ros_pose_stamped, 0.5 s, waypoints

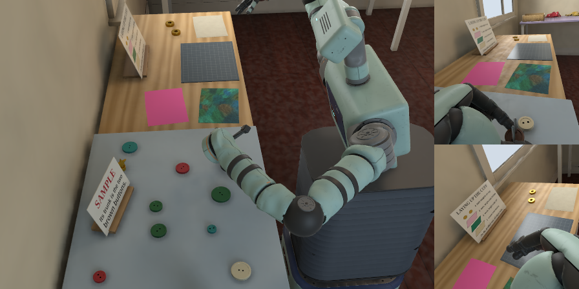R 402 -344 327, 74 41 -54, 24 -90 -36, 81, tips 13 -10 103, 18 89 104, 3 90 105. L 478 56 94, -52 -37 -77, -57 82 0, 9, tips 13 -24 105, 13 -54 106, 5 -37 55. Base. Camera 579 1052 994, -4 -74 -67, -100 7 -1
right_pose: {position: {x: 0.4023, y: -0.3443, z: 0.3265}, orientation: {x: -0.877, y: -0.030, z: -0.427, w: 0.218}}
right_gripper: {position: 0.0806}
right_thumb: {thumb_x: 0.0126, thumb_y: -0.0103, thumb_z: 0.1033}
right_index: {index_x: 0.0178, index_y: 0.0890, index_z: 0.1043}
right_middle: {middle_x: 0.0034, middle_y: 0.0896, middle_z: 0.1053}
left_pose: {position: {x: 0.4780, y: 0.0564, z: 0.0944}, orientation: {x: 0.283, y: -0.897, z: 0.103, w: 0.325}}
left_gripper: {position: 0.0092}
left_thumb: {thumb_x: 0.0131, thumb_y: -0.0240, thumb_z: 0.1046}
left_index: {index_x: 0.0127, index_y: -0.0542, index_z: 0.1058}
left_middle: {middle_x: 0.0053, middle_y: -0.0374, middle_z: 0.0545}
base: {forward: 0.0000, left: 0.0000, turn_left: 0.000}

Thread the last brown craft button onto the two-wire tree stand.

right_pose: {position: {x: 0.4026, y: -0.3440, z: 0.3264}, orientation: {x: -0.877, y: -0.031, z: -0.427, w: 0.218}}
left_pose: {position: {x: 0.4780, y: 0.0563, z: 0.0586}, orientation: {x: 0.283, y: -0.897, z: 0.103, w: 0.325}}
left_gripper: {position: 0.0000}
left_thumb: {thumb_x: 0.0130, thumb_y: -0.0318, thumb_z: 0.1024}
left_index: {index_x: 0.0136, index_y: -0.0478, index_z: 0.1035}
left_middle: {middle_x: 0.0052, middle_y: -0.0369, middle_z: 0.0539}
base: {forward: 0.0000, left: -0.0003, turn_left: -0.001}
